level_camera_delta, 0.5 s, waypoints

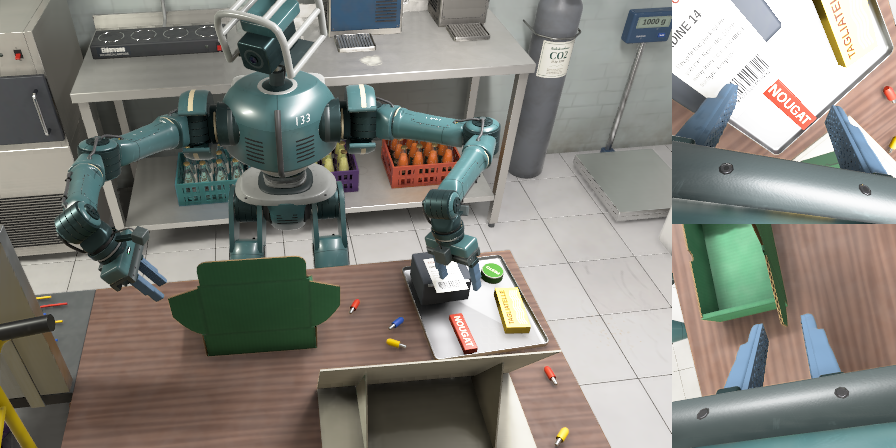R -358 896 873, 52 85 5, 8 1 -100, 32. L 277 1008 1009, 28 96 -10, 69 -27 -67, 81. Base. Camera 1132, 0 64 77, 100 0 0

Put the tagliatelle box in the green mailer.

R500501500 L598507501496434518500 B500500500
